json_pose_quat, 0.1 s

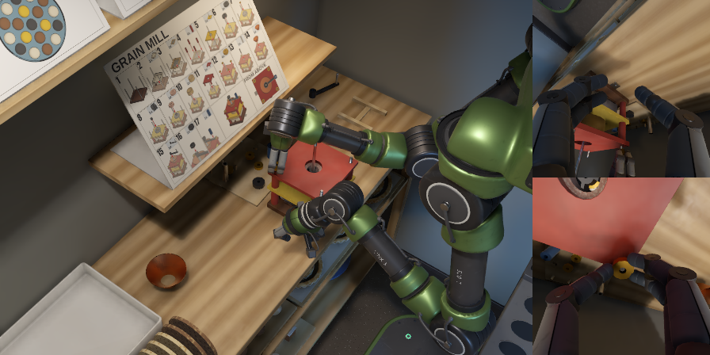R 575 54 176, 8 7 -99, -50 87 2, 16, tips 0 -17 145, 12 16 146, -12 16 146. L 416 188 142, 24 -25 -94, 71 71 -1, 32, tips 0 25 146, 12 -24 147, -12 -24 147. Base. Camera -57 991 1427, 38 -53 -76, -81 -59 1
{"right": {"position": [0.575, 0.054, 0.176], "rotation": [0.048, -0.256, 0.965, 0.023], "gripper": 0.016, "thumb": [0.000, -0.017, 0.145], "index": [0.012, 0.016, 0.146], "middle": [-0.012, 0.016, 0.146]}, "left": {"position": [0.416, 0.188, 0.142], "rotation": [0.159, 0.376, 0.910, -0.071], "gripper": 0.032, "thumb": [0.000, 0.025, 0.146], "index": [0.012, -0.024, 0.147], "middle": [-0.012, -0.024, 0.147]}, "base": [0.000, 0.000, 0.000]}

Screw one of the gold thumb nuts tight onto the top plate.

{"right": {"position": [0.575, 0.054, 0.171], "gripper": 0.001, "thumb": [0.000, -0.003, 0.140], "index": [0.012, 0.005, 0.142], "middle": [-0.012, 0.005, 0.142]}}
